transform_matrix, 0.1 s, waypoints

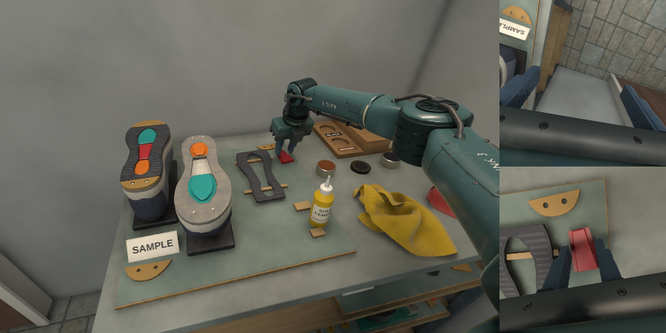R 669 -340 42, 26 2 -97, 1 -100 -1, 33. L 451 284 292, 0 0 -100, 0 100 0, 110. Base. Head -19 38. Camera 111 -29 468, 74 -26 -62, -33 -94 0
right matrix: 0.966 0.007 0.259 0.669 0.003 -1.000 0.015 -0.340 0.259 -0.014 -0.966 0.042; gripper: 0.033
left matrix: -1.000 -0.001 0.000 0.451 -0.001 1.000 0.000 0.284 0.000 0.000 -1.000 0.292; gripper: 0.110
base: 0.000 0.000 0.000
head: -0.340 0.664

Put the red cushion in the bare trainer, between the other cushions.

right matrix: 0.969 0.002 0.246 0.668 -0.002 -1.000 0.013 -0.340 0.246 -0.013 -0.969 0.032
base: 0.000 0.000 -0.001
head: -0.330 0.665
